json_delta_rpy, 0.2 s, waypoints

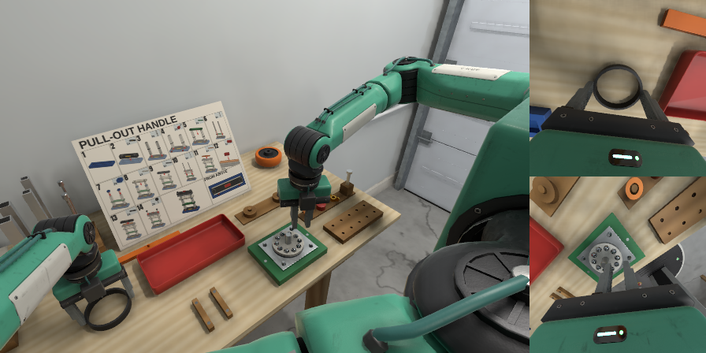R 448 18 100, 1 0 -100, -54 -84 0, 21. L 595 449 23, 0 -1 -100, -4 -100 1, 88. Base. Camera 103 403 598, 64 -51 -58, -64 -77 -2

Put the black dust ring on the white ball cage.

{"right": {"position": {"x": 16.0, "y": -18.7, "z": 5.2}, "rotation": {"roll": -0.2, "pitch": 0.5, "yaw": 2.5}, "grip": 0.30}, "left": {"position": {"x": 0.2, "y": -0.4, "z": -0.4}, "grip": 0.44}}
